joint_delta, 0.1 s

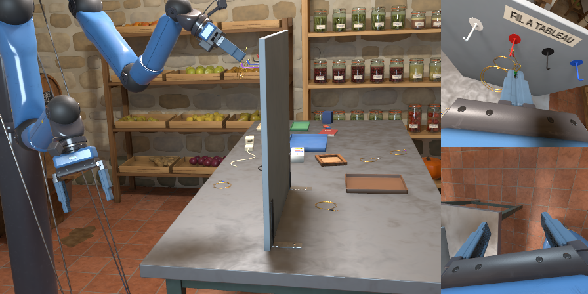R joints 42 1 115 3 -96 -146, 403 -491 983, 29 -20 -94, -93 -28 -23, 94. L joints -33 43 94 -25 -91 -148, 691 -63 1281, 79 0 -62, 11 -98 13, 4. Torso joints 785. Base. Camera 1017 -1584 1394, -24 94 -24, 97 24 -5

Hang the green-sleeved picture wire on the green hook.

R499500500499500501500 L551467569530477461496 B500500500
